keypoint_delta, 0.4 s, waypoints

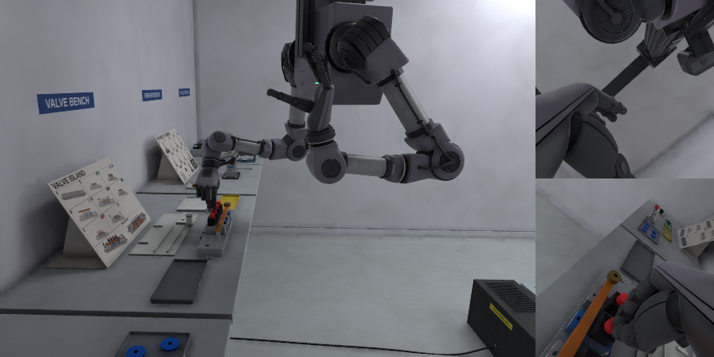R -194 428 1312, 0 100 -1, -2 -1 -100, 0, tips 15 39 124, 21 49 125, 5 49 125, -12 41 60, -27 39 55. L 47 -28 845, -78 -62 -4, -62 78 -4, 96, tips 15 12 123, 26 -105 124, 5 -106 125, -16 -106 122, -40 -102 103. Base. Camera 545, 0 24 97, 100 -1 0

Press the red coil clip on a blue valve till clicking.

R501492512499500500499501500t500504498i500501500m500499500r500500500l500500500 L500500500t500500500i500500500m500500500 B500500500
